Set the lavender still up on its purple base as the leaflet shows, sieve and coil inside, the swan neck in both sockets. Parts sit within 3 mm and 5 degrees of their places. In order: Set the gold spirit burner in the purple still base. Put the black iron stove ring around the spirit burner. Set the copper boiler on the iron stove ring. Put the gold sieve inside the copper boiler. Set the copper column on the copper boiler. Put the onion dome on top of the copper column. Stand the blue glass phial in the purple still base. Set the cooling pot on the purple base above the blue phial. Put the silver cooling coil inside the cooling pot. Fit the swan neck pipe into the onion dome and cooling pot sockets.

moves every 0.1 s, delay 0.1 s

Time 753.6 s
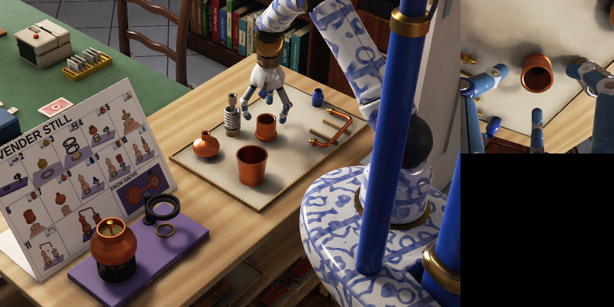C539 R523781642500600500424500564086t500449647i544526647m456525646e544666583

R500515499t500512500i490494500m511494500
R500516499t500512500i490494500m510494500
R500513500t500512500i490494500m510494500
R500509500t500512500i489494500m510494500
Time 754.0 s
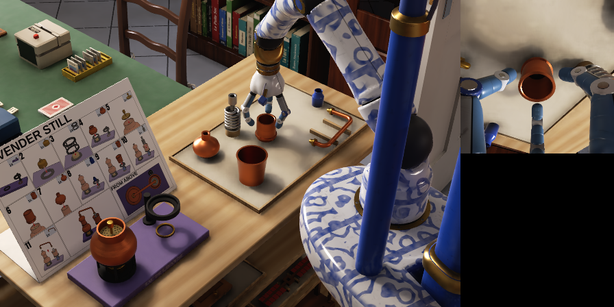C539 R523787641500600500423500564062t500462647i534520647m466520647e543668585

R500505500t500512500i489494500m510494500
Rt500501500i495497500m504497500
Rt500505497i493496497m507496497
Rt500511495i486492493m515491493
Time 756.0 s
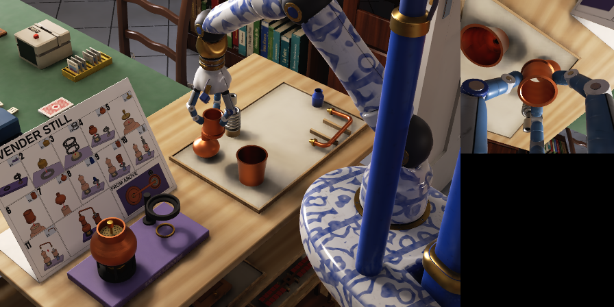C539 R489764613500600500424500565046t500469646i527516646m472515646e535658561

R462489464
R463489462
R465489460e488504479
R468489458
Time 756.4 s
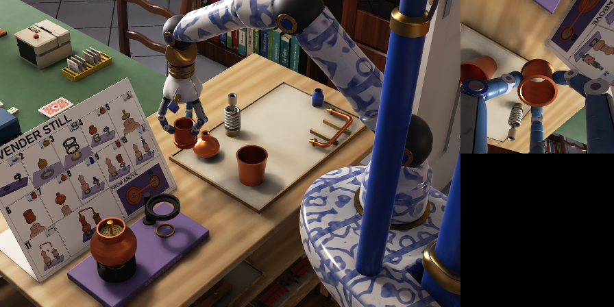C539 R471758595500600500424500565046t500469646i527516646m473515646e530660554

R470489456
R473489455
R475489454
R477489452
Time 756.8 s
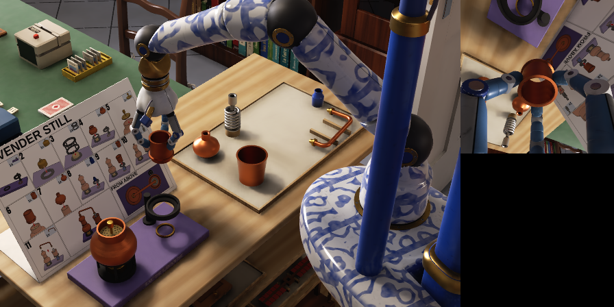C539 R458754576500600500424500565046t500469646i527516646m473515646e526661545

R480489451
R481489451
R482489451
R482490450
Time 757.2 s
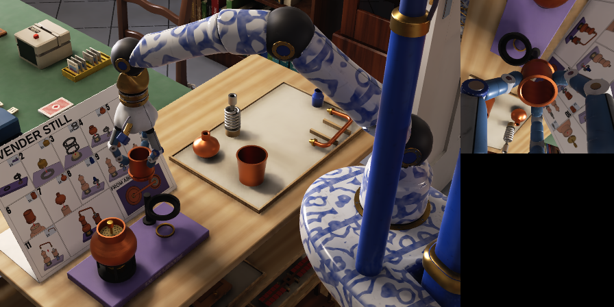C539 R450750558500600500424500565046t500469646i527516646m473515646e524662536

R482491450
R482492450
R482494451
R484501456
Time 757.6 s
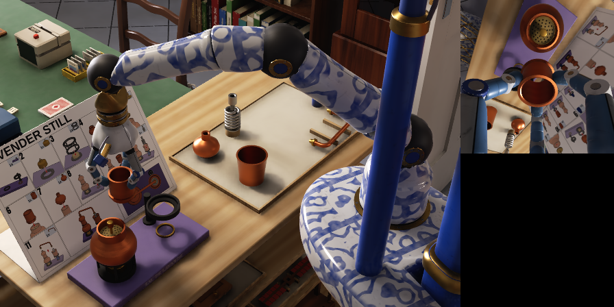C539 R442746537500600501424500565046t500469646i527516646m473515646e521666528

R487508463
R492515479
R497518493
R500512500
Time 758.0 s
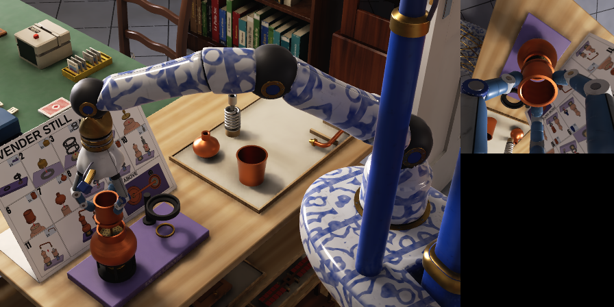C539 R437749521500600501424500565046t500469646i527516646m473515646e517673522

R501504501
hold
hold
hold
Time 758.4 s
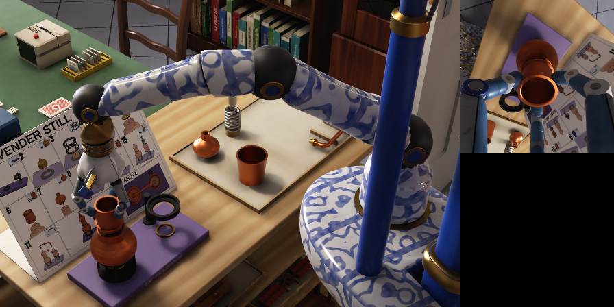C539 R437752521500600500424500565046t500469646i527516646m473515646e517673521

hold
R500500500
R501502500
R501504500
R501505500
R500505500
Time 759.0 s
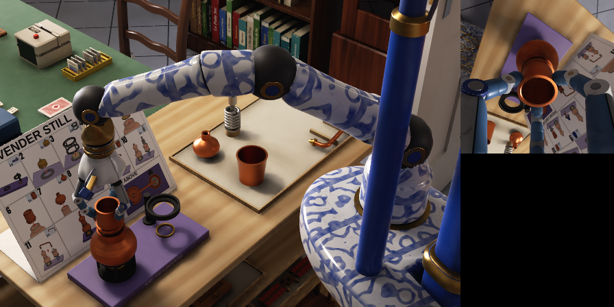C539 R437754521500600500424500565046t500469646i527516646m473515646e517673521

R500505500
R500505500
R500505500
R501503501
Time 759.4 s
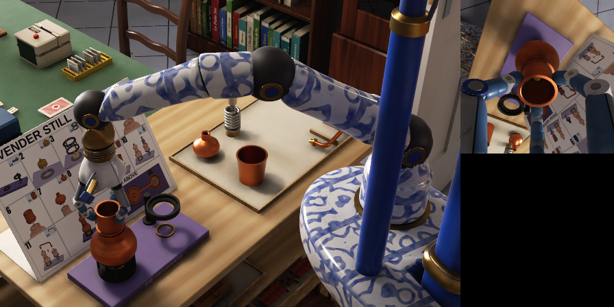C539 R437756521500600500424500565046t500469646i527516646m473515646e516674521

R501501501
Ri482490493m519491493
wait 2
R500501500t500507498i491495497m510495497
R500502500t500499500i500499500m500499500
R500501500i501500500m499500500
Rt500499500i501501500m499501500
R500500500t500498500i501501500m499501500
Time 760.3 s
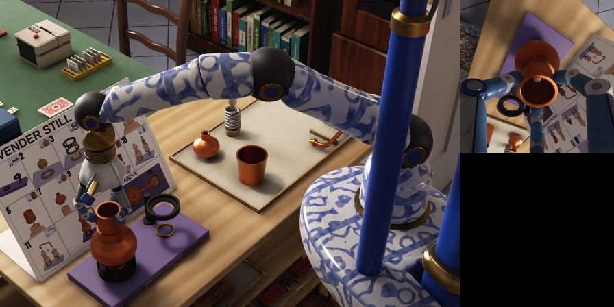C539 R437757521500600500424500565049t500468646i528516646m472516646e516674521

R500497500t500497500i502502500m498501500
R500488500t500493500i505503500m494503500e502498497
R502480503m495503500
R509482518
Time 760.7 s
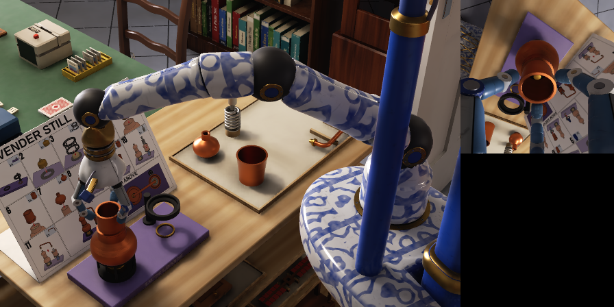C539 R437754521500600500424500564059t500462646i532519647m467518646e516674521

R516489535
R520498545
R521504547
R522508548
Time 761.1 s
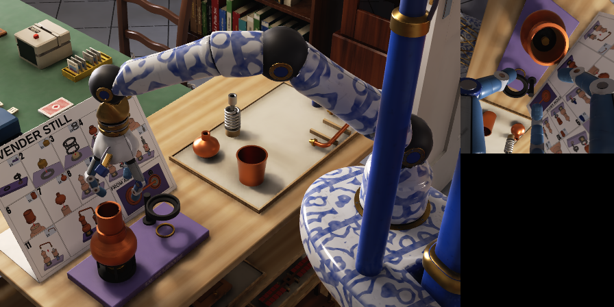C539 R444751536500600500424500564064t500460646i534520647m465520646e521666526

R522509548
R522510548
R522511548
R522512548
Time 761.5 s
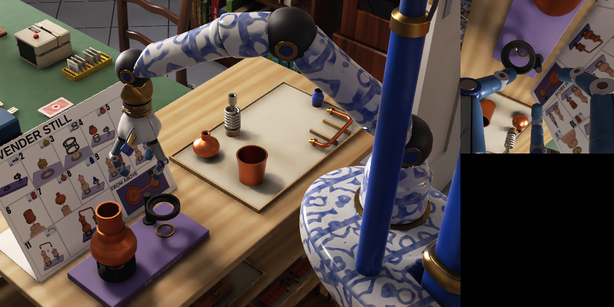C539 R452754554500600500424500564064t500460646i534520647m465520646e525661534

R522512548
R522512548
R522512547
R521512547e500503518
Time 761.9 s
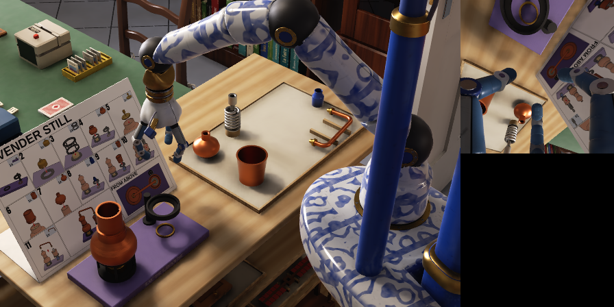C539 R463760577500600500423500564064t500460646i534520647m465520646e527660544

R521512547
R522513547
R522514547
R521515547
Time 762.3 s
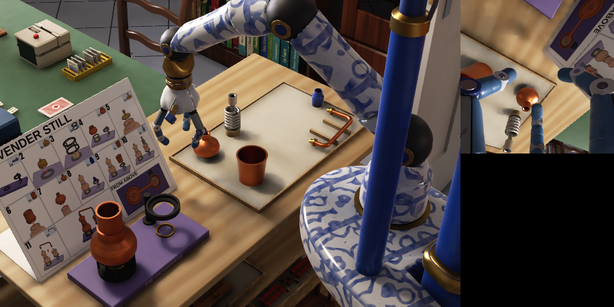C539 R472766598500600500423500564064t500460646i534520647m465520646e527662553

R521516546
R521517545
R519518540
R513518528
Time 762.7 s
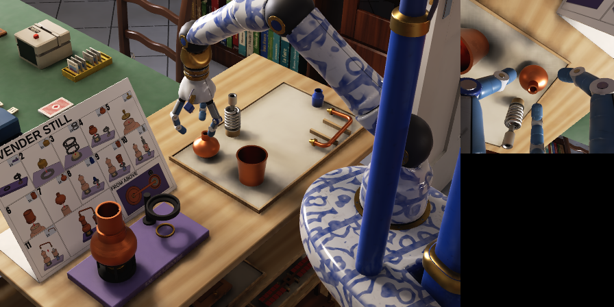C539 R480772615500600499424501564064t500460646i534520647m465520646e528667565

R507516516
R503510507
hold
hold
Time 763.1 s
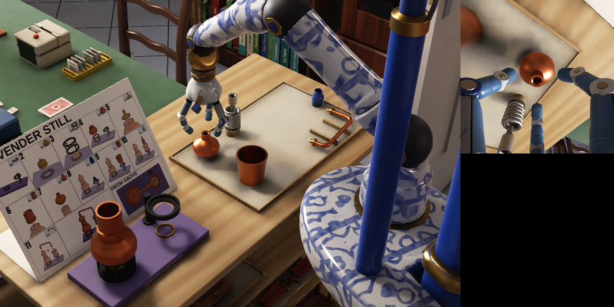C539 R483779623500600500423500564064t500460646i534520647m465520646e527671571

hold
R500507501t500502500i498499500m502499500
R500514501t500508500i493496500m507496500
R500515501t500512500i490494500m510494500
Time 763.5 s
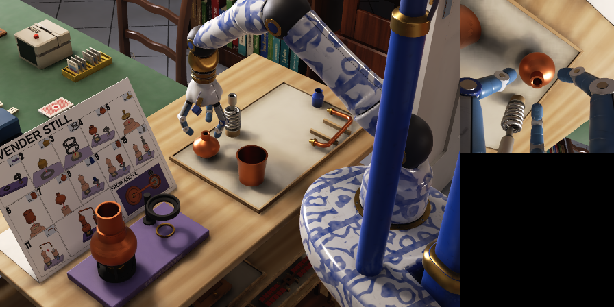C539 R483781623500600500424500564062t500461646i534519647m466519646e527672571

R500512500t500511500i490494500m510494500
R501508500t500511500i490494500m510495500
R500504500t500511500i489494500m510495500
R500501500t500511500i489494500m510494500
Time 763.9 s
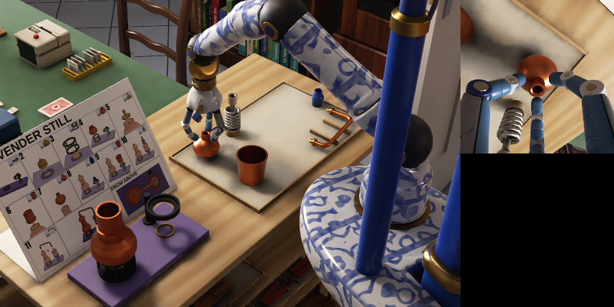C539 R484785624500600500424500564034t500476646i522512647m478513647e525675573

Rt500511500i490494500m510494500
Rt500502499i497498498m503498498
Rt500506496i491495494m509495494
Rt500512493i484491489m515491490
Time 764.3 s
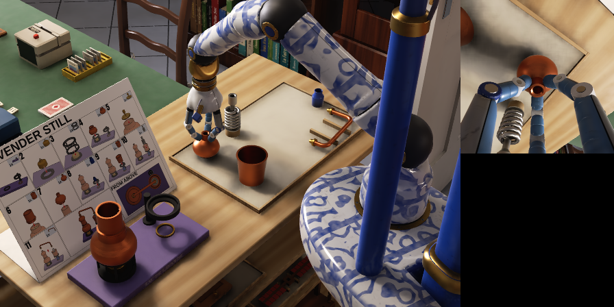C539 R484785624500600500424500564021t500482647i516509647m483510647e525675573

R500498499t500514493i483490489m517490490
R499489497t500513493m516491491
R496479492
R490472479i485490491
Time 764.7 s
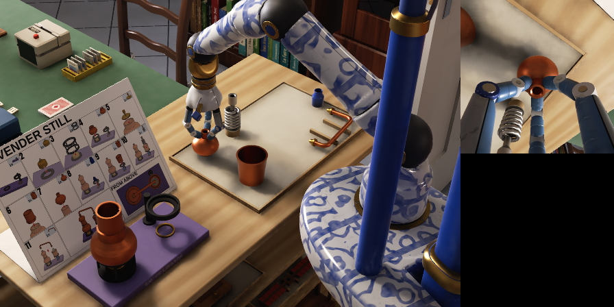C539 R483783623500600500423500564018t500483646i514509646m484509646e526674572

R485468467
R482468458
R480470456500501500500
R479472455
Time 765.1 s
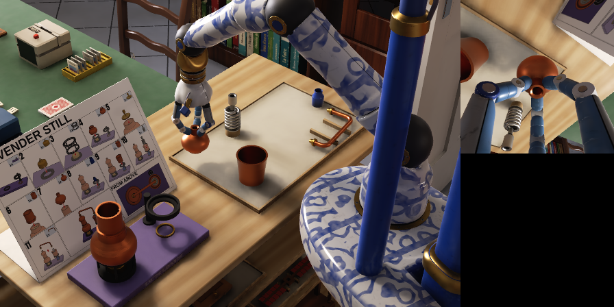C539 R476770608500600500424500564018t500483646i514508646m484509646e528665562

R479473454e501489470
R479474453
R479475453
R479475454
